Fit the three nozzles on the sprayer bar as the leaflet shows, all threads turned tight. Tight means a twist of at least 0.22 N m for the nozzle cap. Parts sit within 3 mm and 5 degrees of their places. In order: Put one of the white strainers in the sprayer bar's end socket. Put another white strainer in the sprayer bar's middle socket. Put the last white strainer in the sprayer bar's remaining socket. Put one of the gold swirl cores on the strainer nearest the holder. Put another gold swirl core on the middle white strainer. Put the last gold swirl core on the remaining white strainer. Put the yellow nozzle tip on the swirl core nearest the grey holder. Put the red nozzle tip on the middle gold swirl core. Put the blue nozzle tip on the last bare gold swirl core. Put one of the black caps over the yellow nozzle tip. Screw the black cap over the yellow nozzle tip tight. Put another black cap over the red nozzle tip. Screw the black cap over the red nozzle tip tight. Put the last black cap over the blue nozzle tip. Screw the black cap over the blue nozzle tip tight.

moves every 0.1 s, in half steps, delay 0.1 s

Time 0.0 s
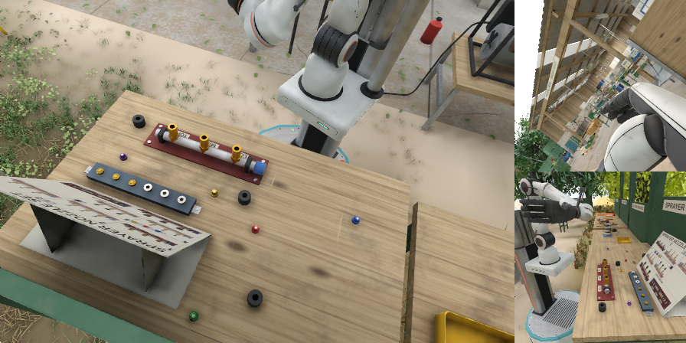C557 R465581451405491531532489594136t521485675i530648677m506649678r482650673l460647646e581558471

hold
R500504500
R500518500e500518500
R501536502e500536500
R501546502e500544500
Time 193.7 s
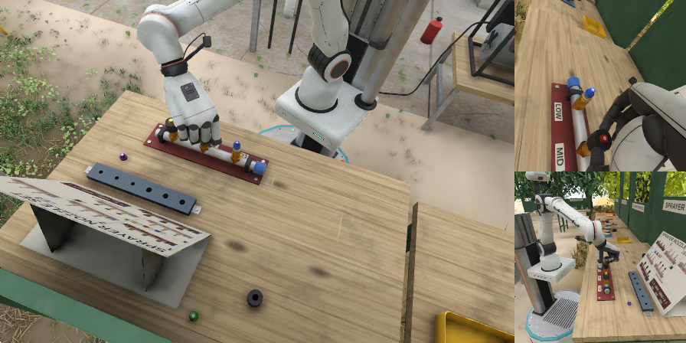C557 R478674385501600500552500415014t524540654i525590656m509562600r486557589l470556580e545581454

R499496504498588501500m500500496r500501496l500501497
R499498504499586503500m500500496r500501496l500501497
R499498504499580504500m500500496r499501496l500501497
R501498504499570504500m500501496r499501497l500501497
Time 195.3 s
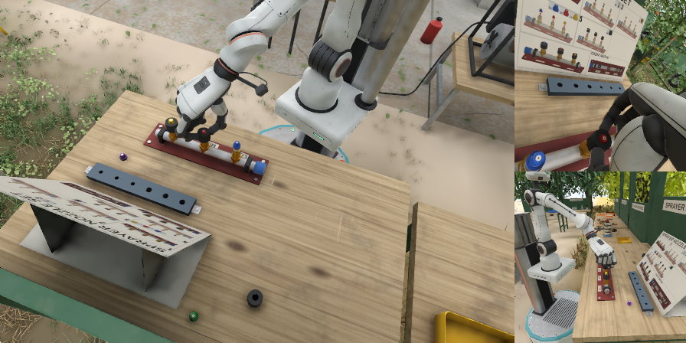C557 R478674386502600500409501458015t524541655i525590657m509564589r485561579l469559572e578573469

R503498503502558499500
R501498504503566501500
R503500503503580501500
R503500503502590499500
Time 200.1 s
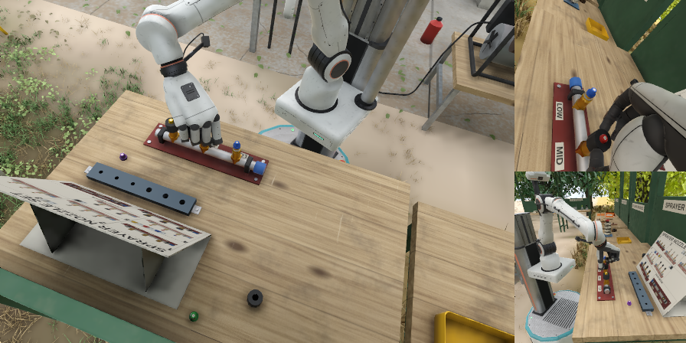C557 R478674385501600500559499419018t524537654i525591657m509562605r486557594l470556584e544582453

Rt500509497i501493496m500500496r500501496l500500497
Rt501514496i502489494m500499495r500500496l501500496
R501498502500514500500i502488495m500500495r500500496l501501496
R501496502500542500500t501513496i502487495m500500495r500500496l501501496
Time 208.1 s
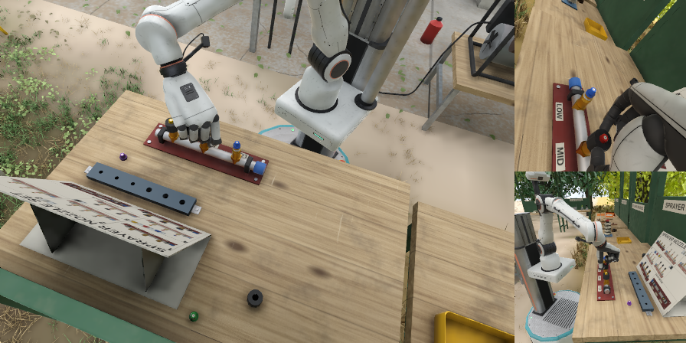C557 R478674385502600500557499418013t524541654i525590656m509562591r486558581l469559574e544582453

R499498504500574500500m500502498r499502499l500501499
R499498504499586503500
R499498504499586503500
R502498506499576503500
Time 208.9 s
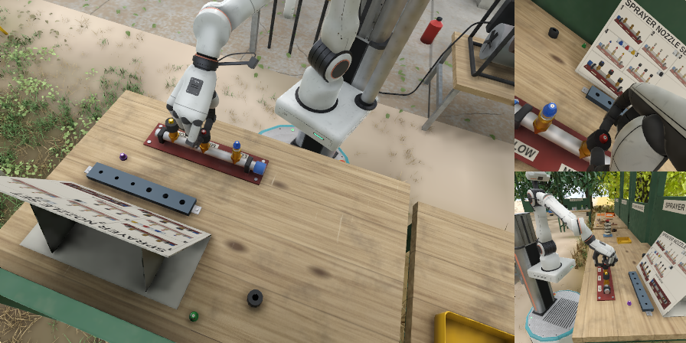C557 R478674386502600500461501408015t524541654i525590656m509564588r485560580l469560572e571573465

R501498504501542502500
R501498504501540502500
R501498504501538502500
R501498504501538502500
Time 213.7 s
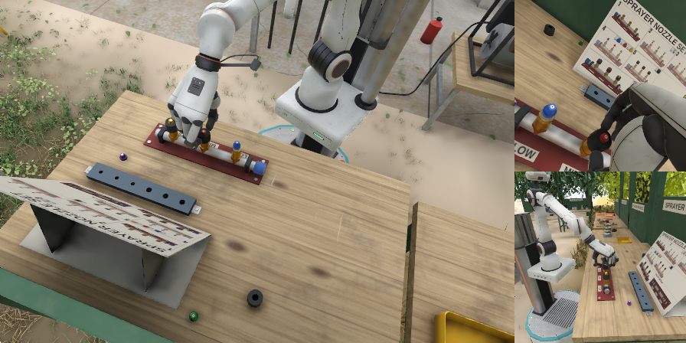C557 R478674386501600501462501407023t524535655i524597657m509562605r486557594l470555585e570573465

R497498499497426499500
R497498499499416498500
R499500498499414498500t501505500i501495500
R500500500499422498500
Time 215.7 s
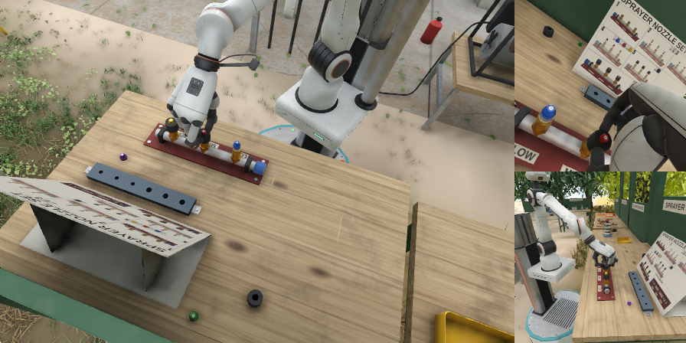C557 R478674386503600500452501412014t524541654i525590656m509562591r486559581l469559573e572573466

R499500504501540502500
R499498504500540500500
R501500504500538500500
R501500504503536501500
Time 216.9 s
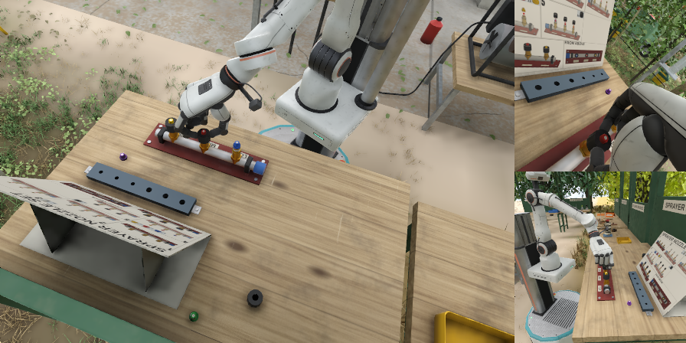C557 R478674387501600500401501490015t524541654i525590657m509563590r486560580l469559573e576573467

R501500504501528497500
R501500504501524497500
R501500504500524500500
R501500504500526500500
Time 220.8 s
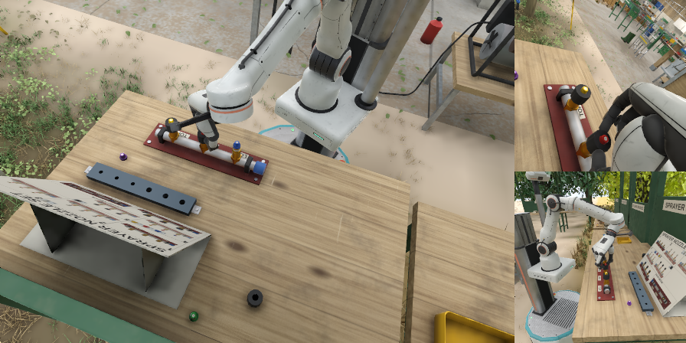C557 R479675387500600501462500592018t521539655i525590657m509564589r485561580l469559572e555582438

Rt501492501i499510499m500498507r500498505l500500503
Rt502495500i499509500m500499508l501497507
Rt502498500i499505500m500500508r501496506l500498504
Rm500500508r500498507l501498506
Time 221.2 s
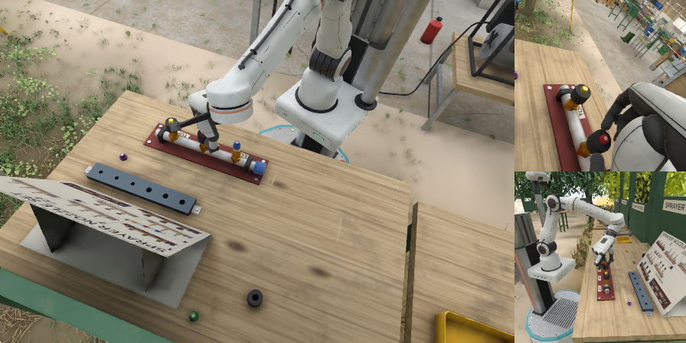C557 R479675387500600501462499592028t522532655i524600656m509563595r485559584l469558576e555582438

Rm500499507r500499506l501499506
Rm500499506r500501505l501499505
Rr500500503
Rr500500502l501500501
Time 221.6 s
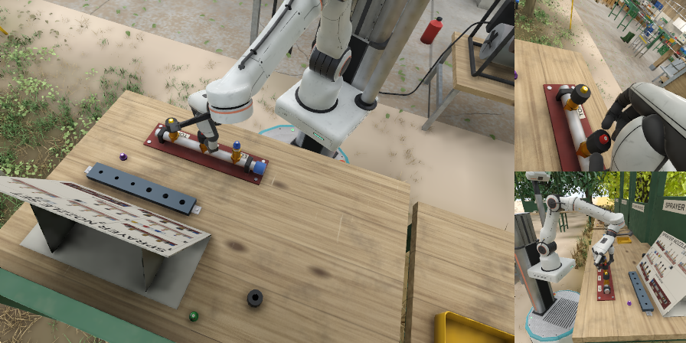C557 R479675387500600501462499593028t523532655i523601656m509562603r486557591l469556583e555582438

hold
R501492502
R501480502
R501466497498492501500
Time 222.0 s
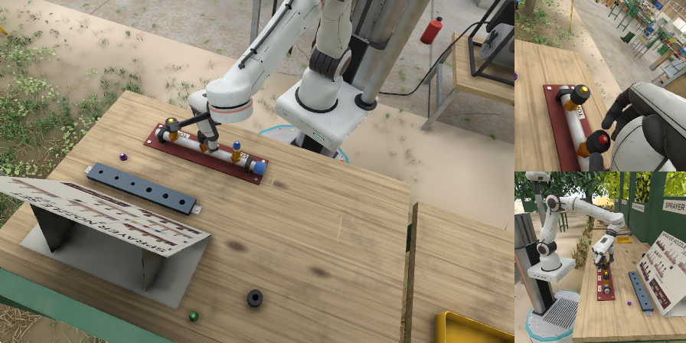C557 R479674387500600501462499593028t523533655i523601656m509562605r486557593l470556584e555582438

R505456490500478500500
R513456470500466500500
R521468442500458500500
R529482421500452500500
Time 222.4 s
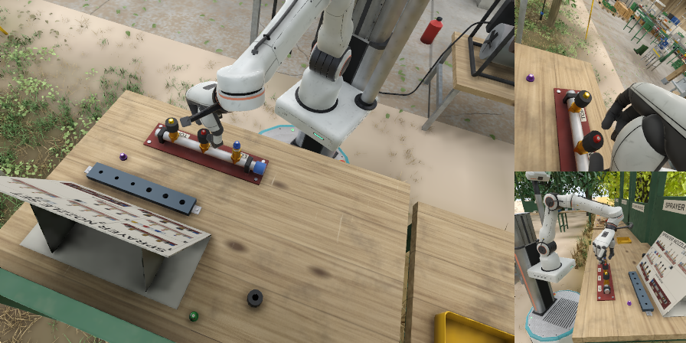C557 R481665382501600500446500584028t523533655i523601656m509562605r486557593l470556584e559580441

R532492407498446501500
R534498405498442501500
R535504402498440501500
R534508400498436501500
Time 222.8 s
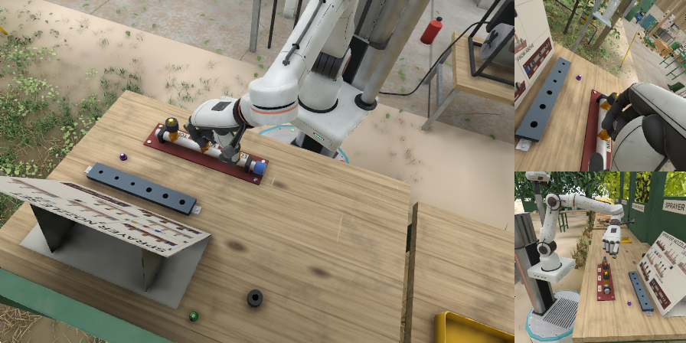C557 R488664362501600502416500555028t523533655i523601656m509562605r486557593l470556584e563580439

R535512402496434499500
R535512402496432499500
R534514405496432499500
R534516405496432499500
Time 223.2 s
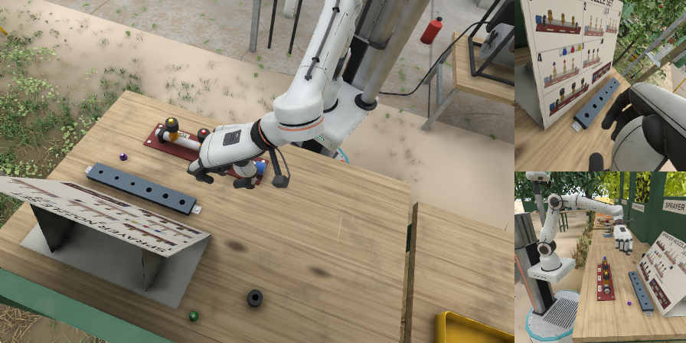C557 R495667340501600503400500508028t523533655i523600656m509562605r486557593l470556584e565580436

R532516407494434500500
R533518403494434500500
R532520405496438499500
R532522405496440499500
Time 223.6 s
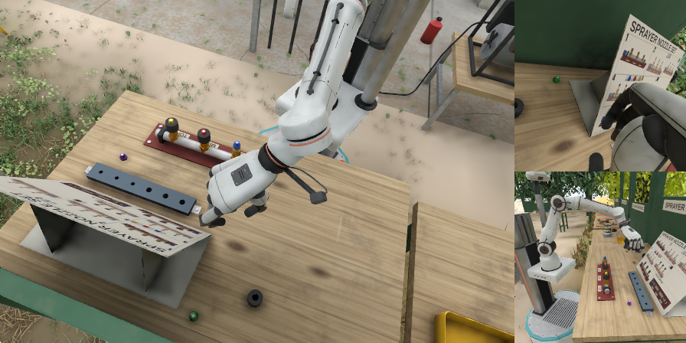C557 R503672319500600503409501459028t523533655i523600656m509562605r486557593l470556584e565582432

R530522408493444498500
R532524405493448498500
R530526406496454499500
R529526415496462499500
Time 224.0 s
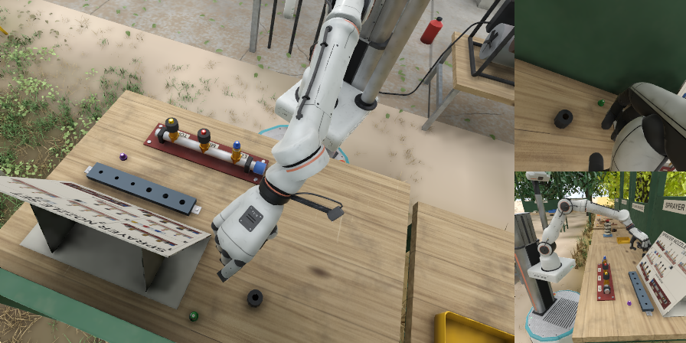C557 R510677298500600502433502426028t523533655i523600656m509562605r486557593l470556584e562588423

R523526429495472497500
R515526451495482497500
R507526477
R502518493
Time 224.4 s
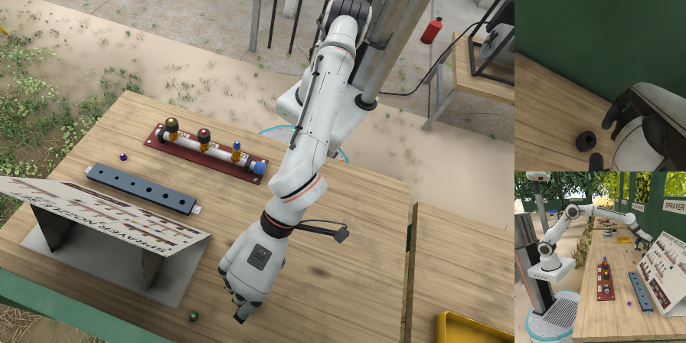C557 R515683284500600502448502415028t523533655i523600656m509562605r486557593l470556584e559597412

hold
hold
hold
hold
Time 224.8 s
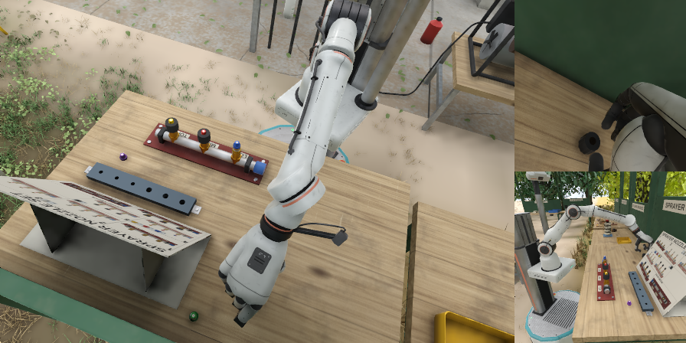C557 R515685284501600501448501415028t523533655i523600656m509562605r486557593l470556584e559598411

hold
R499498503
R497498503
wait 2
R501498502
R500508500
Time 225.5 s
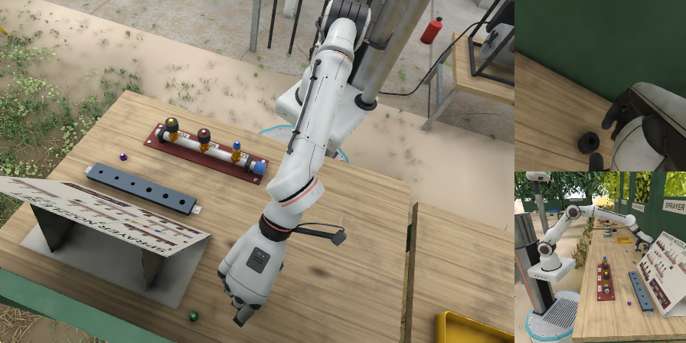C557 R515685284501600501448501415028t523533655i523600656m509562605r486557593l470556584e559598411

R499518496t501501500i500499500
R497524492
R499526492498498501500
R501524496
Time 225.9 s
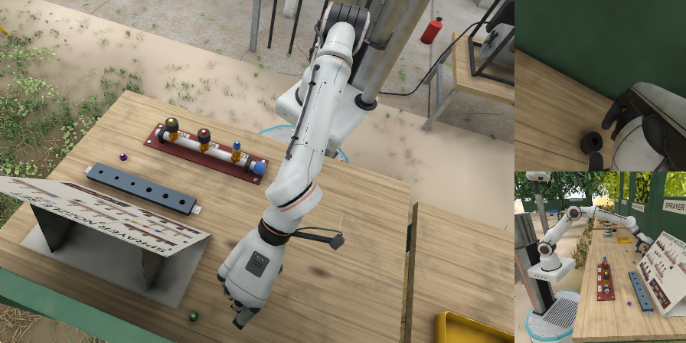C557 R514689282501600501448501415027t523533655i523600656m509562605r486557593l470556584e558599409

R501518502
R499512503
R499508503
hold
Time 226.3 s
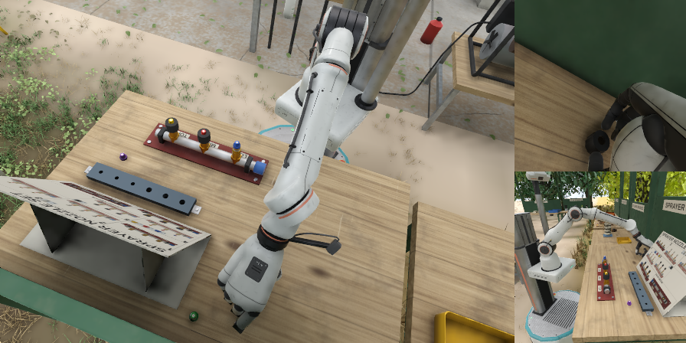C557 R514694282501600500448501414026t524533655i523600656m509562605r486557593l470556584e558601408

hold
Rt500504500i500497500
R501498504t501506500i501495500
Ri501495500
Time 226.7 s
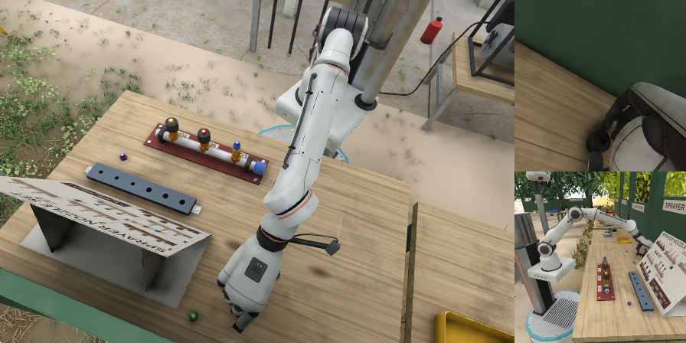C557 R514694282501600500448500414023t524536655i524598656m509562605r486557593l470556584e558601408

Rt500503500i500495500
Rt500502500i500495500
Rt500502500i500495500
Rt500499499i500499499
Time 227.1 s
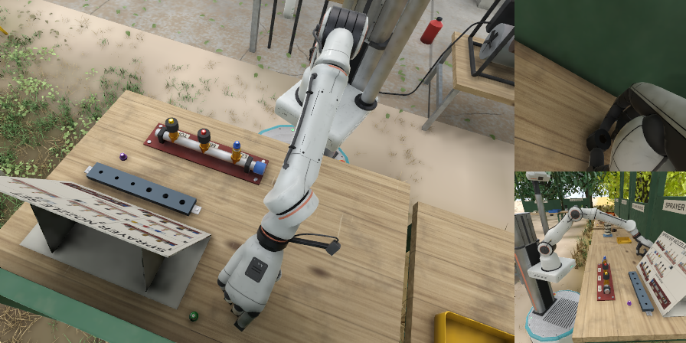C557 R515694282500600500448500414016t524540655i524592657m509562605r486557593l470556584e558601408

Rt500502498i501497498m500500498r500500498l500500498
Rt500505497i501495497m500499495r500500496l500500496
Rt501506498i501494498r500500496l501500496
Rt501507498i501493498m500500495r500500496l501501496
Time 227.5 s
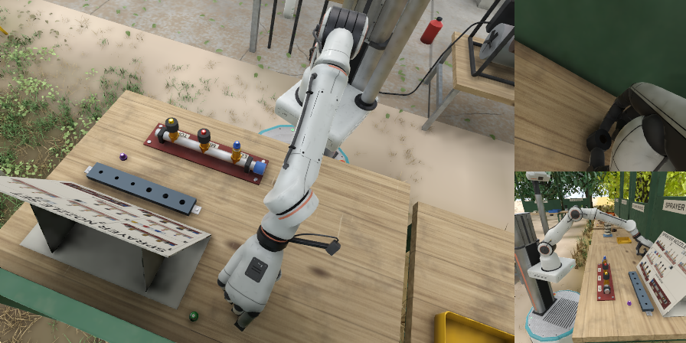C557 R515694282501600500448500414015t524540654i525591656m509562603r486557591l470556582e558601408

Rm500500495r500501496l501501497
Rm500500496r500501496l501501497
Rm500500496r500501496l500501497
Rm500500496r500501496l500501497
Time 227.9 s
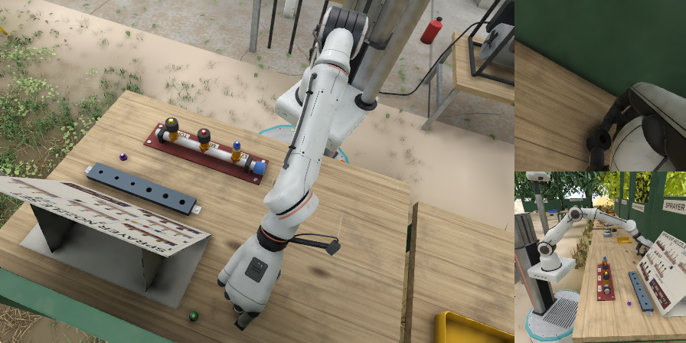C557 R515694282501600500448500414014t524540654i525590656m509561596r486557585l470557577e558601408

R499496503i501493498m500500496r500501496l500501497
R499490504m500501496l500501497
R498482507500498500500r499502498
R498474520500488500500
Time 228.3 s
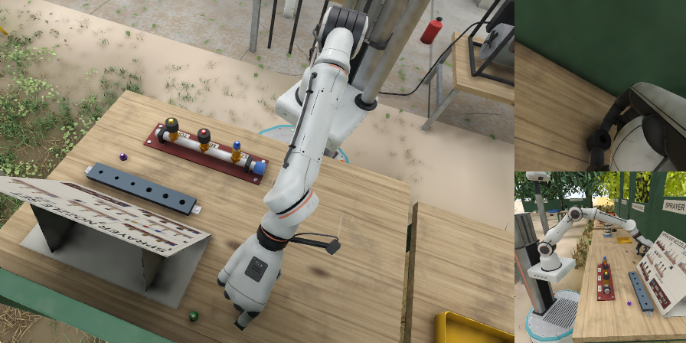C557 R514693282501600500448500414015t524540654i525590656m509562590r486558581l469559573e558601408

R495474535500478500500m500502499r499502499
R494470551500470500500
R493470561499466498500
R490468573499462498500
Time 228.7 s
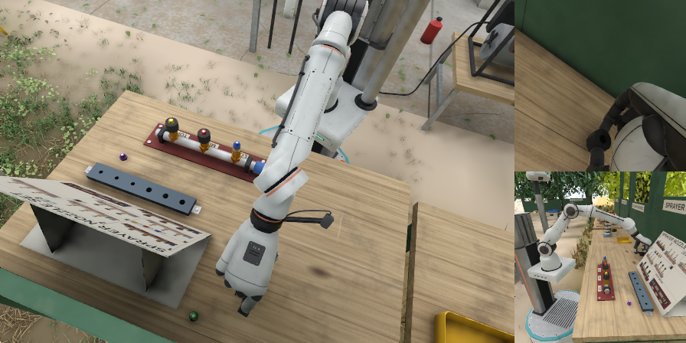C557 R513688290500600500464500407016t524540654i525590656m509564589r486560580l469559573e557595414

R489468582501460497500
R490468585501458497500
R488466590501456497500
R487464595501454497500
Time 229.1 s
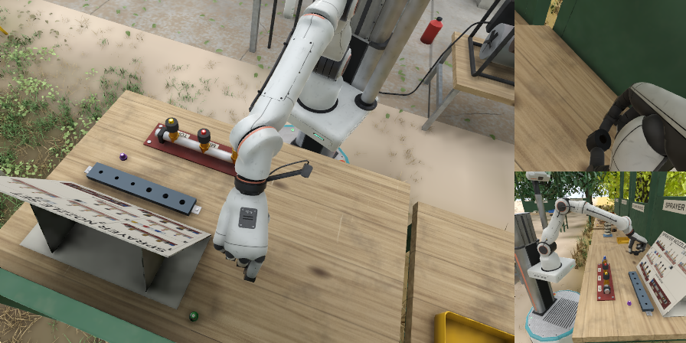C557 R511681307500600500494500400016t524540654i525590656m509564589r486560580l469559573e556587427

R487464601501450497500
R487464608503446497500
R487464608503444497500
R487466606503446497500
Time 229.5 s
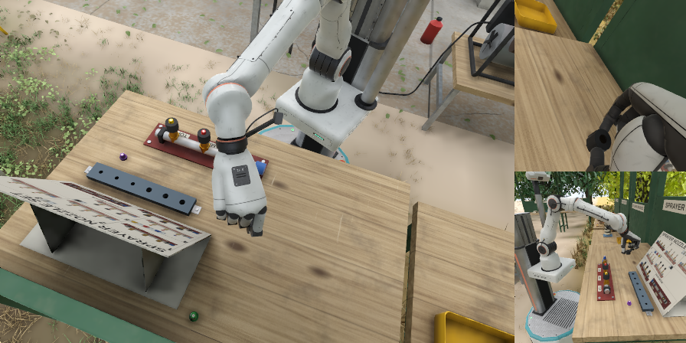C557 R508674328500600499532499405016t524540654i525590656m509564589r486560580l469559573e554582437

R487468606506446498500
R486468610506446498500
R488470605505450496500
R489472599505452496500
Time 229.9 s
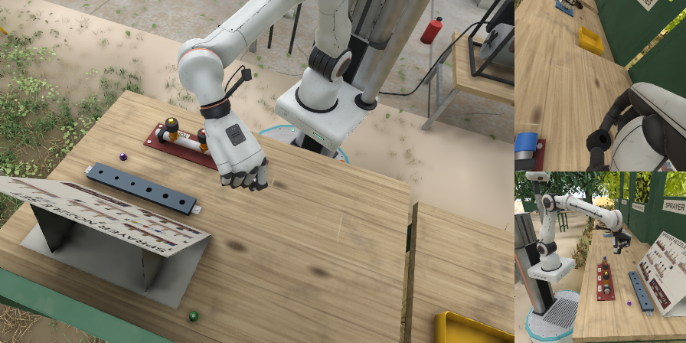C557 R505667351499600498566499425016t524540654i525590656m509564589r486560580l469559573e553581444

R490476590506454498500
R492482577508458497500
R491486568508462497500
R494494557506468498500
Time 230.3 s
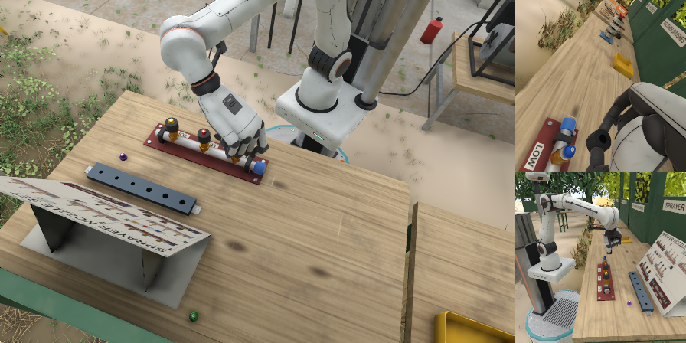C557 R502662369500600498587499451016t524540654i525590656m509564589r486560580l469559573e551580447

R496504544506476498500
R498510526506484498500
R499514511
R501512504504498499500
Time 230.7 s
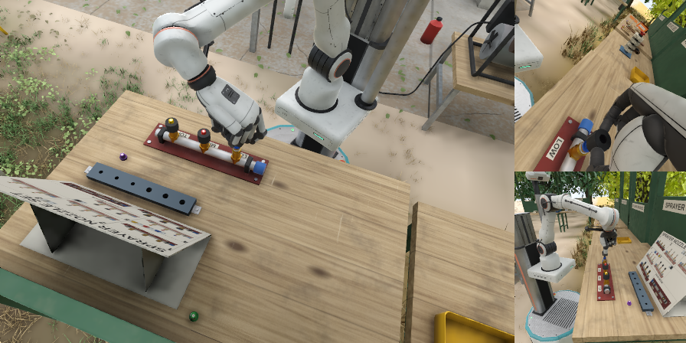C557 R501663376500600499593499464016t524540654i525590656m509564589r486560580l469559573e549581447

hold
hold
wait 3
R503498501
hold
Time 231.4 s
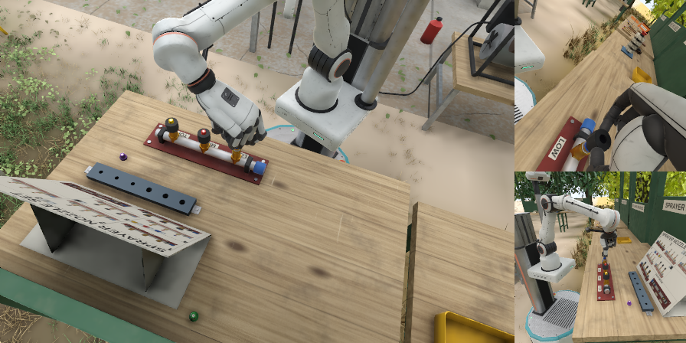C557 R501665376501600500594499465016t524540654i525590656m509564589r486560580l469559573e548581446

hold
hold
R501502502
R503506501
R503508503
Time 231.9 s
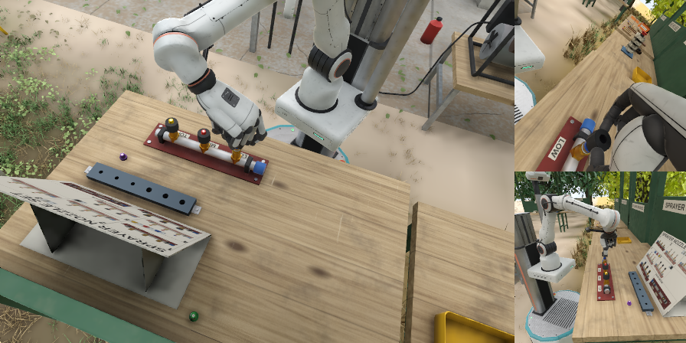C557 R501665376501600500594499465016t524540654i525590656m509564589r486560580l469559573e548581446

R503510503
R501510502
R501510502
R501508502
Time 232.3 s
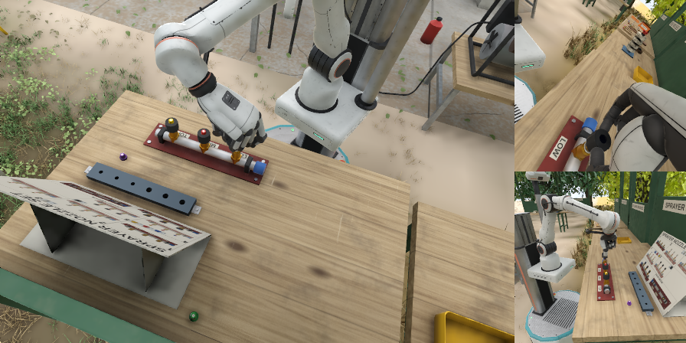C557 R502667376501600501594499465016t524540654i525590656m509564589r486560580l469559573e548582446

R503510501
R501510502t501506499i501493496r500501499
R501510502
R501508502
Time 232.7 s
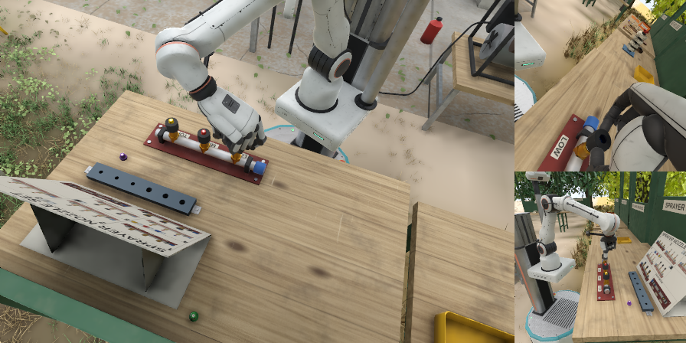C557 R502670376501600501594499465016t525540654i525590656m509564589r486561580l469559572e548582445

R503508501
R503508501
R501508502
R501506502
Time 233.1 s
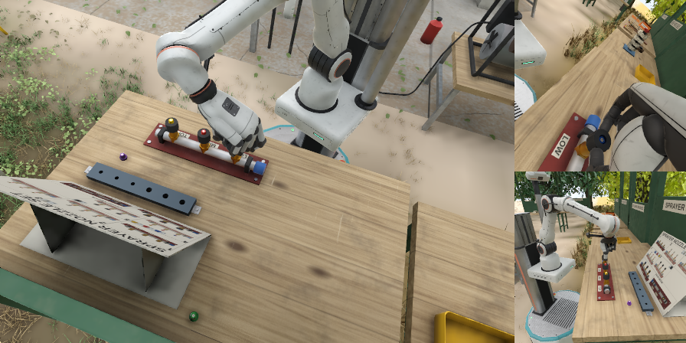C557 R502672376501600501594499465016t525540655i525589655m509564589r486561580l469559572e547582445

R501504502
hold
hold
R499500503498528501500t501509498i501492497
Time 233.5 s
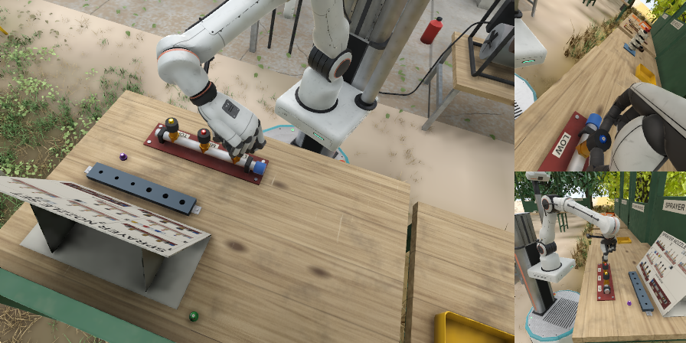C557 R502673376501600501594499465016t525540654i525590655m509564589r486561580l469559572e547582445

R499500503498558501500t501513496i502488495
R499498504498582501500t501514496i502487495
R497498503498598501500
R497498505498600501500
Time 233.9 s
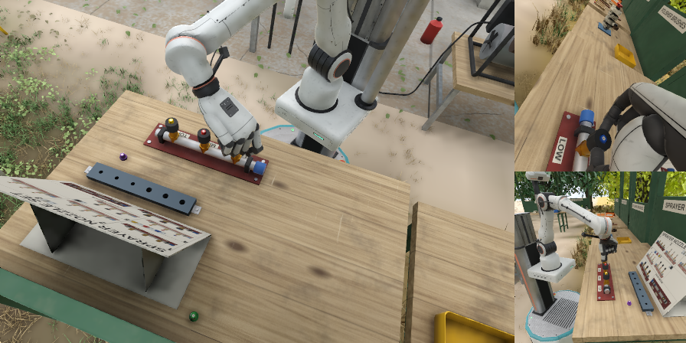C557 R501673376501600501574500433015t524541654i525589655m509564589r486561580l469559572e553578452

R499498504496596501500
R499498504497588503500
R499498504497578503500
R499500504499570503500
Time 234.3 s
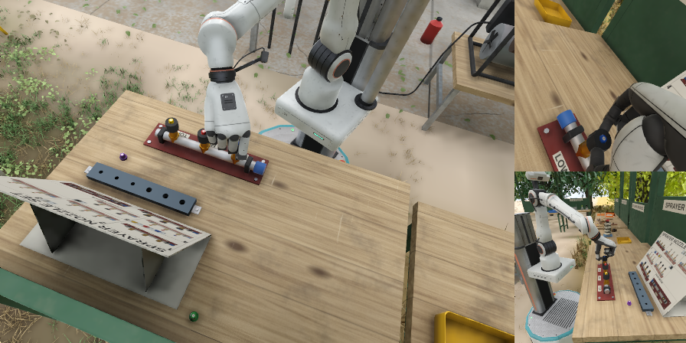C557 R501673377502600501521500402015t524541655i525589655m509564589r486561580l469559572e570573464

R499500504499560503500
R501500504499554504500
R501500504499548504500
R501500504501542502500
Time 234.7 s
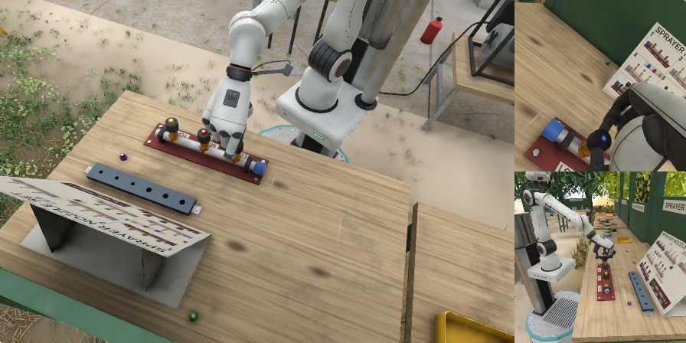C557 R501673377502600500466501406015t524541655i525589655m509564589r486561580l469559572e581573472

R501500504501540502500
R501500504501538502500
R501500504501536502500
R501500502500538500500
